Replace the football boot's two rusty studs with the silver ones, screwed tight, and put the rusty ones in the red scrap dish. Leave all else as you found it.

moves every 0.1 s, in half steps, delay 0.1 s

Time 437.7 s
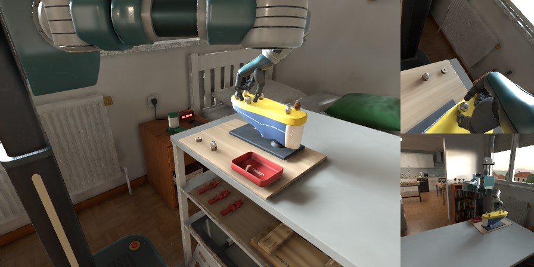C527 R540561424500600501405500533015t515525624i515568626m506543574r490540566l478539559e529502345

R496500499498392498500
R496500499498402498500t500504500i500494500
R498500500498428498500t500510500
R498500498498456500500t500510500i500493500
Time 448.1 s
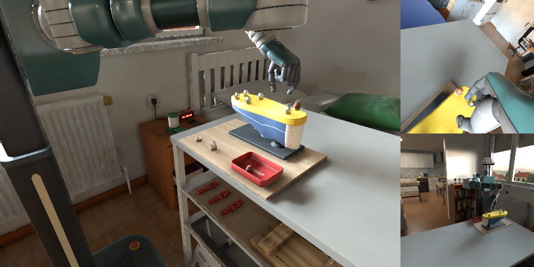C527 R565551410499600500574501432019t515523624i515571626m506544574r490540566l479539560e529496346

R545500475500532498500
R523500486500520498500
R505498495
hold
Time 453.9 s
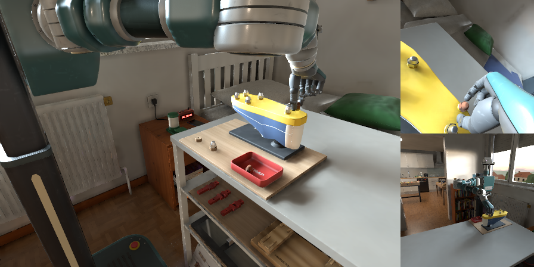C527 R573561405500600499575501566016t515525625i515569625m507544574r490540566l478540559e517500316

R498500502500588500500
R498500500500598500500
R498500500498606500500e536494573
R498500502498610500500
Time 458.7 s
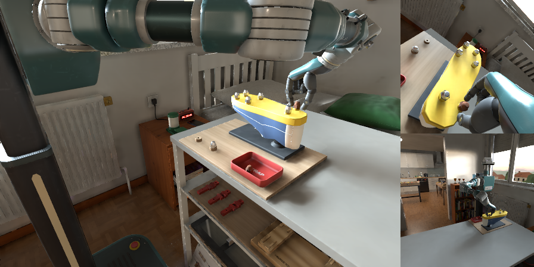C527 R573561405501600499453501588015t515526624i515568626m507544566r490541559l478540552e527505337

R496496501502600500500m499500506
R496498501502590500500m499502504r500500504l500500502
R496498501502578498500m500500502r500500502l500500502
R496498501502574500500m500500502r500500502
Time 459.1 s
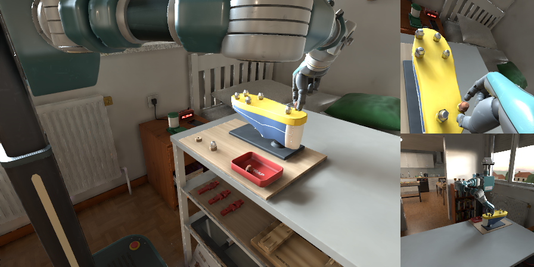C527 R573561405500600499522501597015t515526624i515569626m506543572r490540564l479539557e520502320

R496498501500572500500l500500502
R496500501500572500500
R496498501500572500500
R496498499500578500500
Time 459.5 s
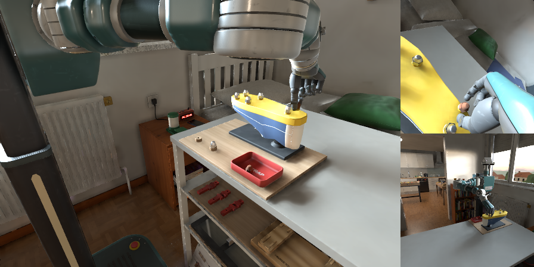C527 R573561405500600500569501572015t515526624i515569626m506543574r490540566l478539559e517501316

R498498500500584500500e514496527
R498500502500590500500
R498500502498598500500
R496500501498606500500
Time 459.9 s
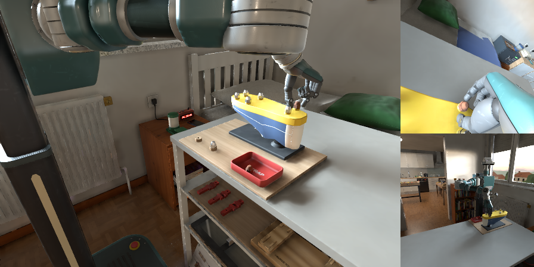C527 R573561405500600501599500516015t515526624i515569626m506543574r490540566l478539559e520501321

R496500501498610500500
R498500500498610502500e536494596
R498500500498610502500
R496496501498610502500
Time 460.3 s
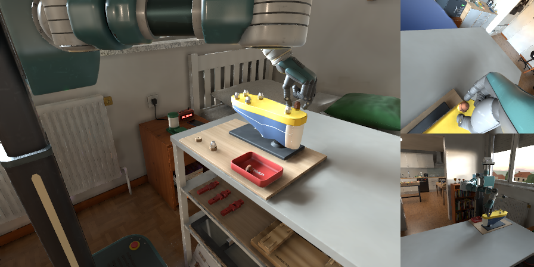C527 R573561405501600501579500439015t515526624i515569626m506543574r490540566l478539559e528501339

R494502501497608504500
R494500501497594504500t500505500i500494500
R494500501498568502500t500511500i500489500
R496498499500540500500t500505499i500495499
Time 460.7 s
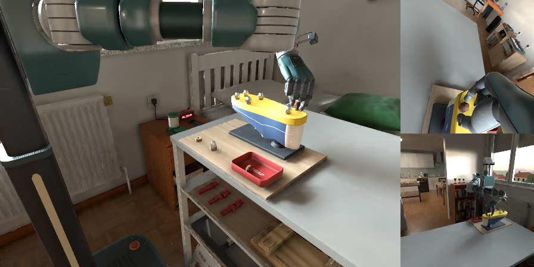C527 R573561406500600500518500402011t515528625i516566626m506543574r490540566l478539559e531505356

R496496499500518500500t500501500i500498500
Rt501505498i501494498
Rt502512497i502487497m500500497r500500498l501500498
Rt502518495i503482494r500500497
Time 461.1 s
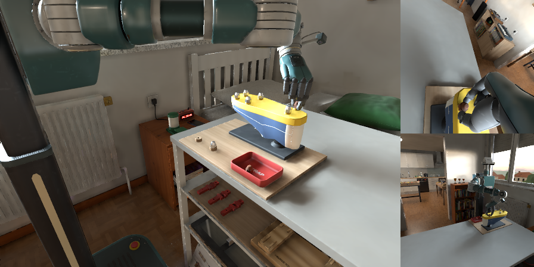C527 R573561405500600500505500400005t515531624i516561625m506543574r490540566l478539559e531503360

R498498502500478500500t502518495m500500497l501501497e501474492
R498498500500434500500i503483493m500500497r500500497
R498498500500402500500m500500497r500500497l501500498e492450440
R498498498502392500500m500500497r500500497l500500498
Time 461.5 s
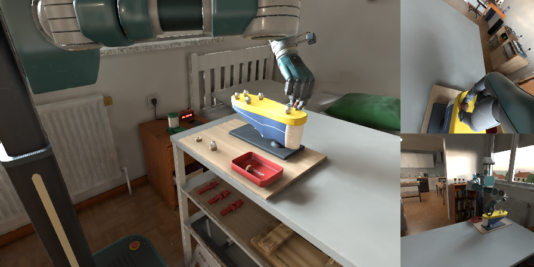C527 R573561405500600500537500407004t515533624i517560625m506543570r490540562l479540556e531499356

R496500499502390500500t502517494m500500497r500500497l500500498
R496500501500388500500
R496498501500388498500m500500497r500501497l500501498
R496498501502390498500e464508406
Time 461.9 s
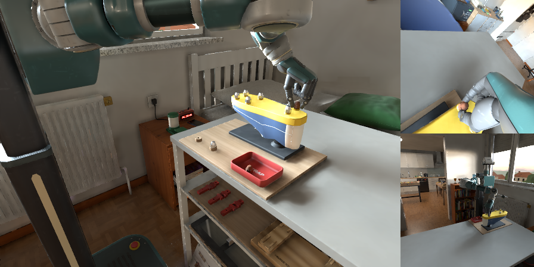C527 R573561405500600499594500465003t515534624i517560625m506543567r490540559l479540554e527495338

R496498501502394500500t502515495m500500497l500501498
R496498501502400500500
R495498503502406500500m500501498r500501499l500501499
R495498503502418500500
